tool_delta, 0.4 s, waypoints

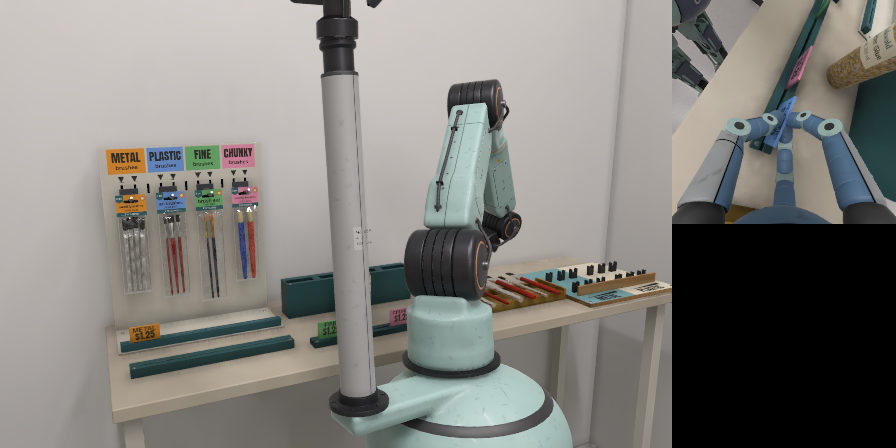R 234 455 1274, -66 71 -24, -40 -6 91, 0, tips 0 -8 146, 6 6 145, -6 5 145. Base. Camera 1410, 0 20 98, 100 1 0

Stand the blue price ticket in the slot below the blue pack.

R552503484500500500505t500518489i487486489m514487489
